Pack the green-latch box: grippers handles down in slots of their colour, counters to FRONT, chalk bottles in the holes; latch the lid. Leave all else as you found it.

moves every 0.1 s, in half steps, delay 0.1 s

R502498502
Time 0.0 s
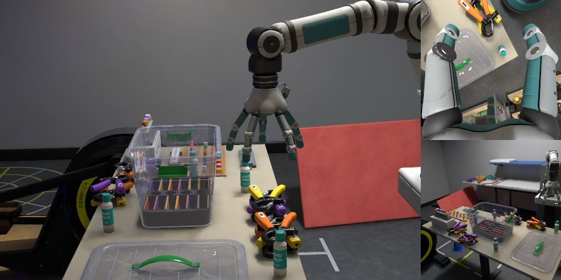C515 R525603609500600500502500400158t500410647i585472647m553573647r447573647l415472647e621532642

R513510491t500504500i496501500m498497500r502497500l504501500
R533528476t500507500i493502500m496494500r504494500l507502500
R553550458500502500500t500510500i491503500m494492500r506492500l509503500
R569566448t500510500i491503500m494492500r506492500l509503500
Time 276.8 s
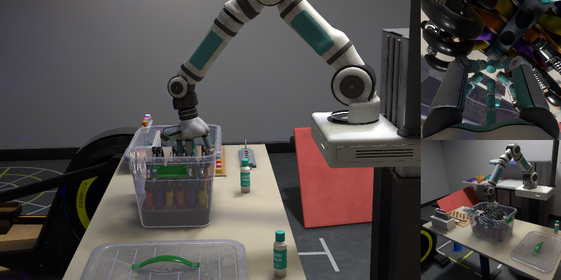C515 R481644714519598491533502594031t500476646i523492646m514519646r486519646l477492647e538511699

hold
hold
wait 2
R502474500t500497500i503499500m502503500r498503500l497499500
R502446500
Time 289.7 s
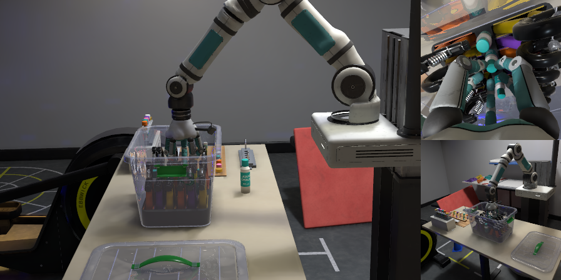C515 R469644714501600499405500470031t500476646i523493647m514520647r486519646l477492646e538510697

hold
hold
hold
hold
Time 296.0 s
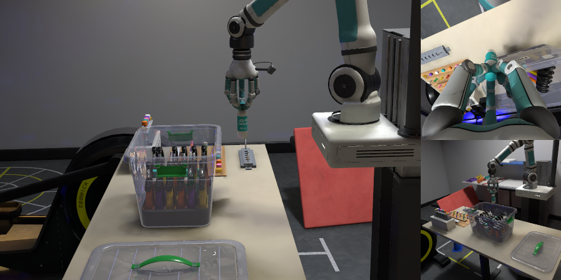C515 R513595742499600501405500470017t500485646i515495647m510514647r490514646l484495647e587489687

R420432462
R403460454
R395484449498498500500
R394502447
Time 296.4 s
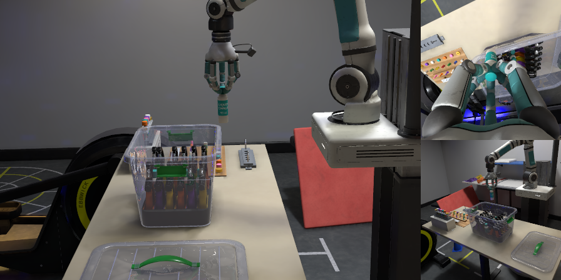C515 R492588731500600501405501469017t500485646i515495647m510514647r490514646l484495647e580490689

R394514447
R397526449
R401536452
R407544455
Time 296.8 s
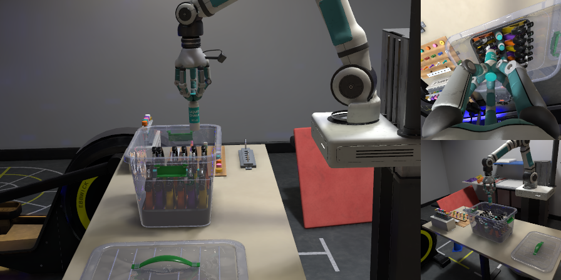C515 R470595720501600501405501469017t500485646i515495647m510514647r490514646l484495647e563495692

R416548458
R435544468
R456532479
R481516492
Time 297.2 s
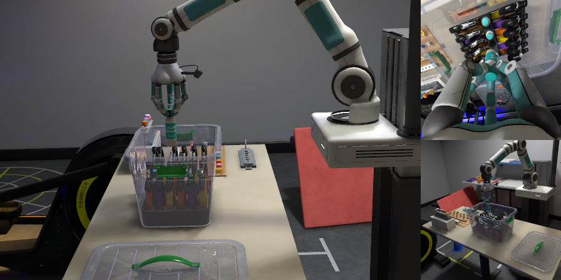C515 R457603713501600500405501469017t500485646i515495647m510514647r490514646l484495647e550501693

R496504498
hold
hold
R504524502
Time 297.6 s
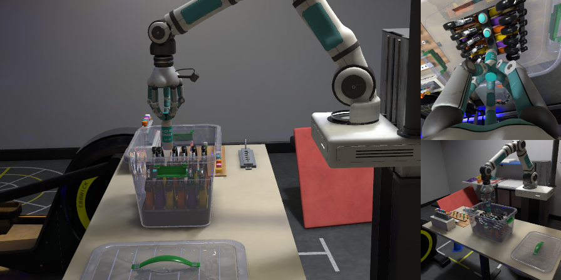C515 R457603713500600500405500469017t500485646i515495647m510514647r490514646l484495647e549502692

R503550504
R503568504
R502572502500500502500
R502576500
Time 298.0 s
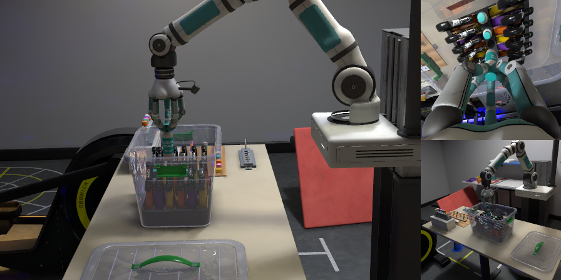C515 R457619714500600500405500469017t500485646i515495647m510514647r490514646l484495647e545505694

R504576500
R502570502
R502562502
R502550500
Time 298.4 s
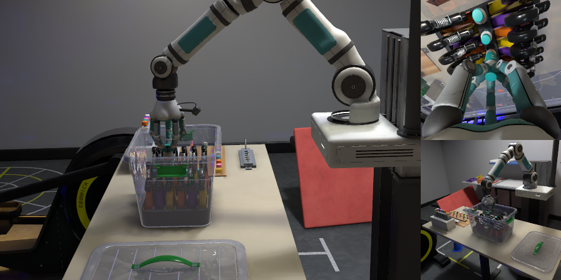C515 R457632714500600500405500469017t500485646i515495647m510514647r490514646l484495647e538510695

R502540500
R502520500
R504506500
hold
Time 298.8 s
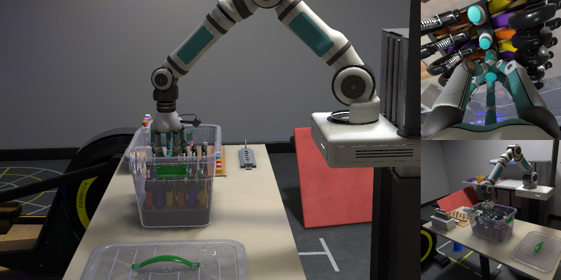C515 R457638714499600500405500469017t500485646i515495647m510514647r490514646l484495647e536512696

hold
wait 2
R500506500
R500514498
R500518498
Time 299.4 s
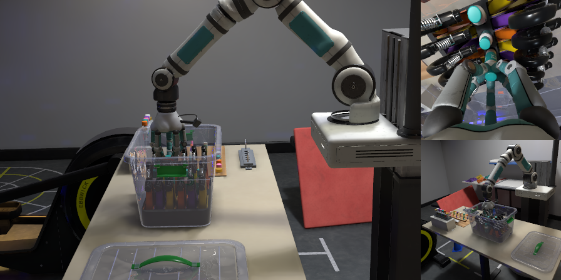C515 R457640714499600500405499469017t500485646i515495647m510514647r490514646l484495647e535513696

R502518500
R502520500
R502518500500502500500
hold
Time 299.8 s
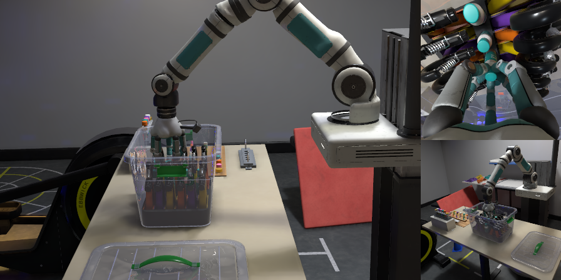C515 R457644714500600500405500469017t500485646i515495647m510514647r490514646l484495647e533515696

R502500500i485504491m490486491l516506491
R502498500
hold
Rt500508496i488503494m492489494r507491494l512504494
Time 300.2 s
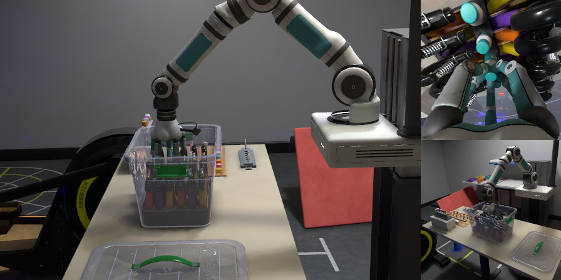C515 R457644713500600500405500470017t500485646i515495647m510514647r490514646l484495647e533515696

Rt500503499i496501498m497496498r502497498l504501498
Rt500499500i501500500m500500499r499500500l499500500
Rm500500499
Rt500499499m500500499r500500499
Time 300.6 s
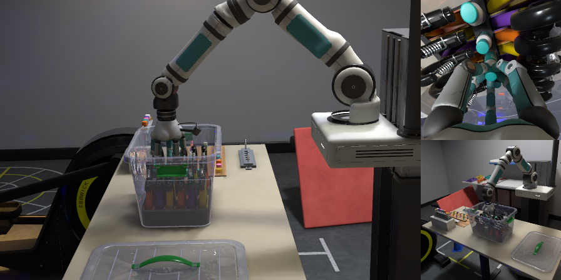C515 R457644713500600500405500470021t500483647i517495647m511515647r488515647l482495647e533515696

Ri501500500m500501500r500501500l500500499
Rt500497500i503499500m502502500r499503500l497499500
Rt500494500i507498499m504505499r496506500l494498499
Ri506498499m503504499r497504500
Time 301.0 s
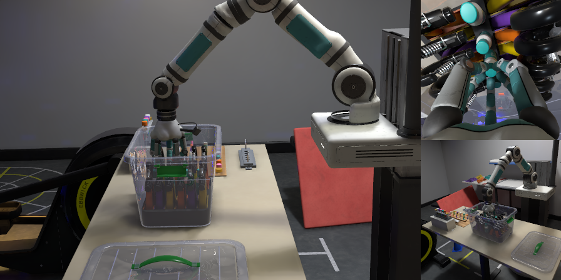C515 R457644713500600500405500470029t500478646i521493646m513518647r486519646l479494647e533515696

Ri504499500r498502500l497499500
Rm501501500
Rr500499500
hold
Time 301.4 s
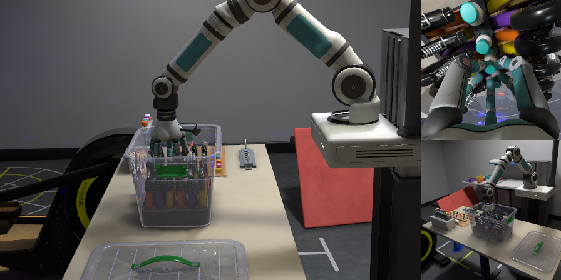C515 R457644713500600500405500470033t500476646i523493647m514520646r485520646l477493647e533515696

hold
hold
hold
hold
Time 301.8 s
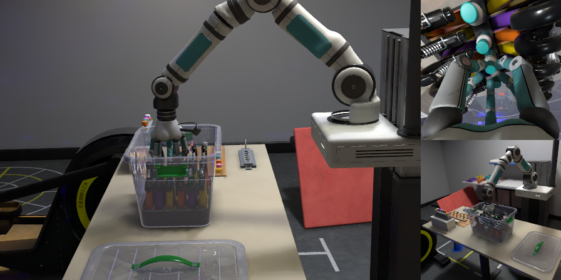C515 R457644713500600500405500470032t500476646i523493647m514520646r485519646l477493647e533515696

hold
hold
hold
hold
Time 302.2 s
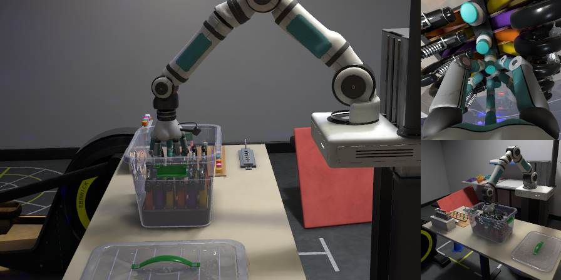C515 R457644713500600500405500470032t500476646i523493647m514520646r485519646l477493647e533515696

hold
R502472500t500497500i502499500m501502500r499502500l498499500
R502446500500498500500t500494500i505498500m503504500r497505500l495498500
R502424498500492500500t500491500i508497500m505507500r495507500l492497500
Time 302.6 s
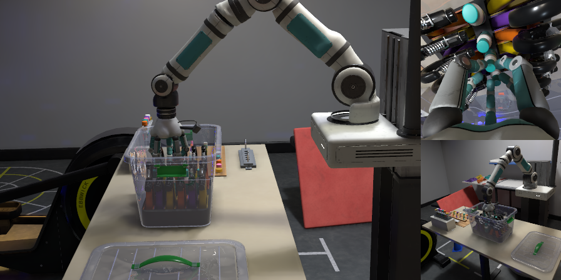C515 R457637713500600500405500469039t500472646i526492647m516522646r484522646l474492647e535512696

R503420494500482500500t500489500i510497500m506509500r494509500l490496500
R502432486500460500500t500489500i511496500m507509500r493509500l489496500
R503452478500438498500t500489500i511496500m507510500r493510500l488496500
R503462474500428498500t500489500i512496500m507510500r493510500l488496500
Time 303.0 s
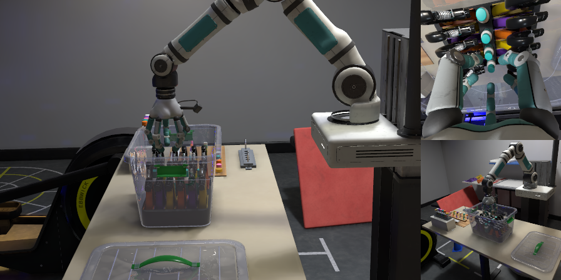C515 R457625711500600500417500444062t500460646i537488647m523532646r477531646l463488647e541507693

R501462474500426500500t500489500i512496500m507510500r493510500l488496500
R503462474500426500500
R503464474500428500500
R503464476500428500500
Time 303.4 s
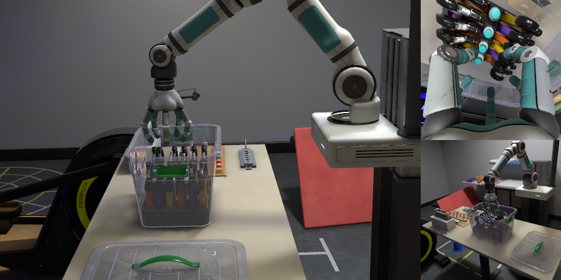C515 R458617704500600501464500407085t500449646i548484647m529541646r470541646l452484647e545504690

R503466478500432500500
R502472482500446500500
R504480486500462498500
R503488494500480500500
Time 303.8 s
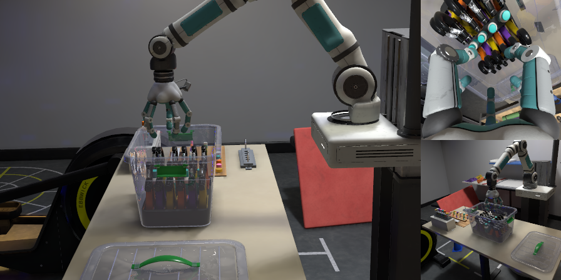C515 R458612701500600501498501400085t500449646i549484647m530541646r470541646l451484647e547502689

hold
R502498502
hold
hold
Rt500494502i509497501m504505502r497505502l491497501
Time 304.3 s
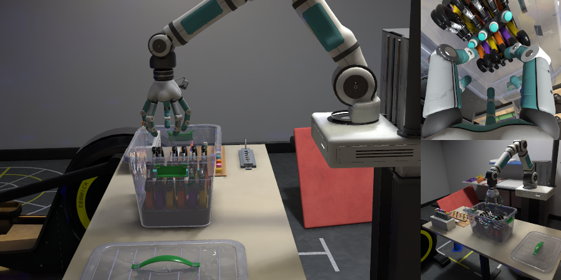C515 R458611700500600501500501400085t500449646i549484647m530541646r470541646l451484647e548502688

Rt500481503i527491501m511515503r489515503l473491501
Rt500469502i548484492m516521502r484521502l452484492
Rt500470499i551484484m519525499r481526499l449484484
Rt500482498i537488482m514518497r487518497l463488482
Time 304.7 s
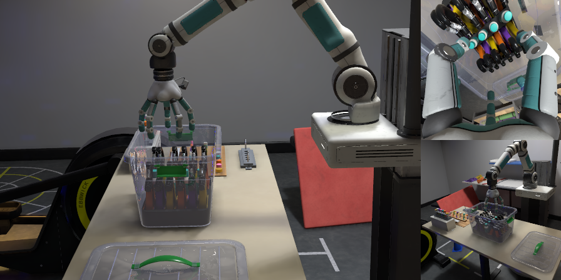C515 R458611700500600501500501400150t500416649i600467639m549566649r451567649l400467639e548502688

Rt500489497r493510497
Ri508497493l492497493
Rt500498499i504499497
R502498496t500503500m499499500r501499500
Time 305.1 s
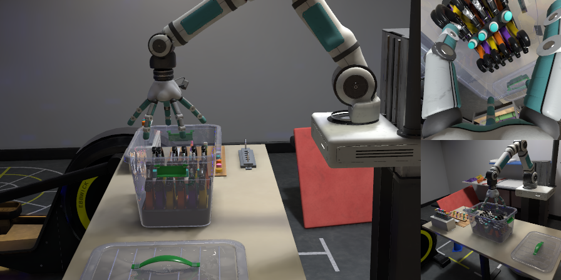C515 R458611700500600501500501400158t500410647i613463629m553572647r447572647l388463629e548502688

R504494470t500507500m497496500r503496500
R505488440t500510500m495494500r505493500
R507482408t500511500m494492500r506492500
R507480388t500509500m494492500r506492500
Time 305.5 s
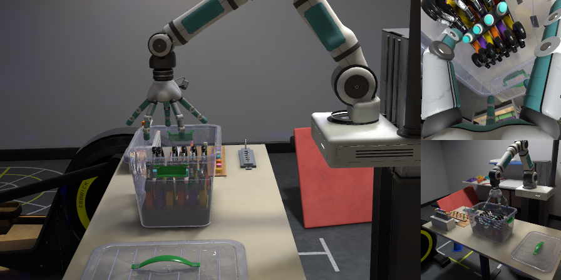C515 R458609685500600501500501400141t500422647i613463629m547564647r454564647l387463629e550501684

R507482376498498500500t500507500m494492500r506492500
R507488374t500505500m494491500r506491500
R505500376t500505500m493491500r507491500
R507512376t500506500m493491500r507491500
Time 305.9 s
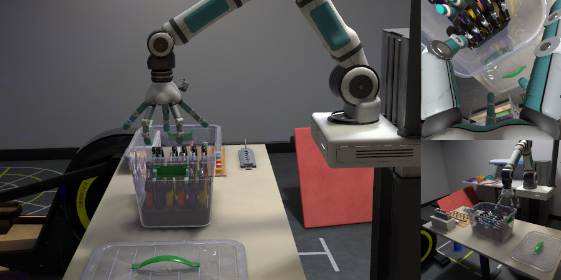C515 R459607662500600501501501400122t500429647i613463629m540555647r460555647l387463629e550501676

R506528380t500507500m493491500r507491500
R508542386t500508500m494491500r506491500
R507560392498500500500t500508500m497496500r502496500
R506572400t500508500m497496500r502496500
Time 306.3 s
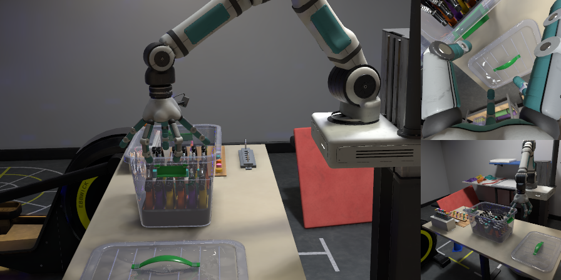C515 R461617636500600501501501400100t500438647i613463629m533545647r467545647l387463629e545505666

R505584410t500508500r502498500
R506590416t500500499m497496499r503496499
R507594422t500511498i497501502m492489498r508489498l504501504
R507588428t500503500i499500500m500500499r501500500l499500500
